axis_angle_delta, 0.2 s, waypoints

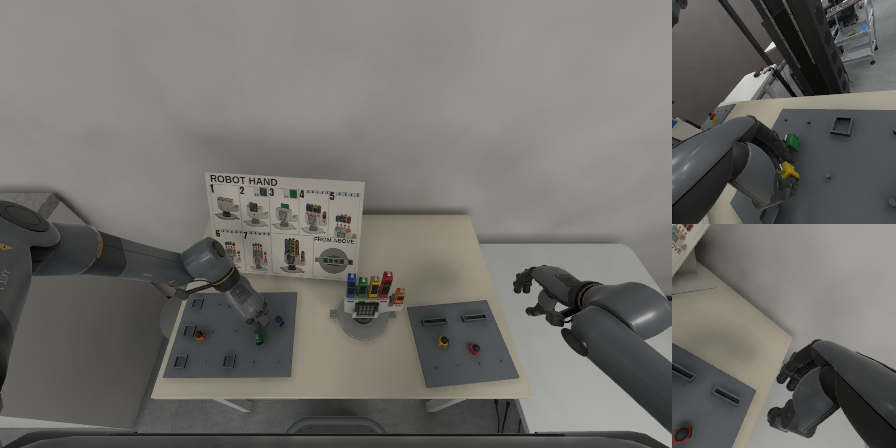R 392 -424 177, -1 0 -100, 100 -1 -1, 33, tips 17 22 124, 26 71 125, 6 72 124, -13 40 67. L 394 219 35, 0 1 -100, 60 80 1, 19, tips 17 -30 123, 25 -66 125, 6 -65 124, -13 -40 64. Base. Head 0 53. Camera 125 0 801, 61 0 -79, 0 -100 0

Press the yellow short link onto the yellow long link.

right position: 0.0 0.0 0.0; gripper: 3.3; thumb: 0.0 0.0 0.0; index: 0.0 -0.1 0.0; middle: 0.0 -0.1 0.0; ring: 0.0 0.0 0.0
left position: 0.1 -1.1 2.9; rotation: 0.00 0.00 1.00 7.0; gripper: 0.4; thumb: 0.1 -1.0 -0.3; index: -0.1 0.7 -0.1; middle: 0.0 0.6 -0.1; ring: 0.0 0.0 -0.3
base: 0.0 0.0 0.0
